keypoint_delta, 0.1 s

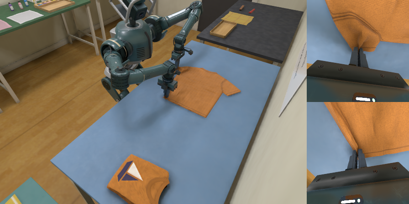R 81 827 902, -2 100 2, 82 3 -57, 5. L 170 816 1200, -2 100 1, -57 0 -82, 4. Base. Camera 1643, 0 70 71, 100 0 0

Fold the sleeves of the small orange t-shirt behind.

R506496495496499504488501509 L511484492497500507492500500 B500500500
